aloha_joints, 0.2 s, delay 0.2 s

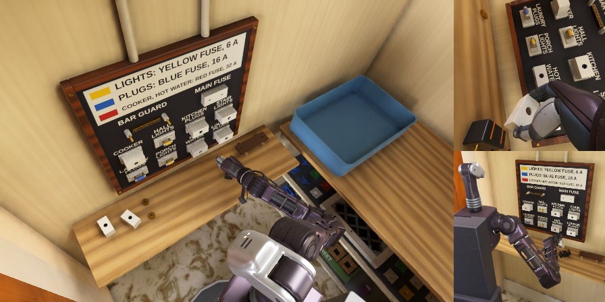R joints -26 40 14 126 5 -41 4, 419 -369 907, 47 -47 -75, 88 30 36, 57, tips 13 8 105, 20 79 107, 5 77 105, -9 35 47, -18 35 43. Torso joints 700. Base. Camera 95 136 1906, 31 -46 -83, -76 -65 8
[-0.450, 0.705, 0.236, 2.192, 0.082, -0.711, 0.073, 0.71, 0.013, 0.008, 0.105, 0.020, 0.079, 0.107, 0.005, 0.077, 0.105, -0.009, 0.035, 0.047, -0.018, 0.035, 0.043, 0.700, 0.000, 0.000, 0.000]

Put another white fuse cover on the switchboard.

[-0.369, 0.680, 0.020, 2.205, -0.192, -0.520, -0.137, 0.52, 0.015, 0.046, 0.094, 0.019, 0.065, 0.108, 0.005, 0.053, 0.100, -0.009, 0.035, 0.047, -0.018, 0.035, 0.043, 0.700, 0.000, 0.000, 0.000]
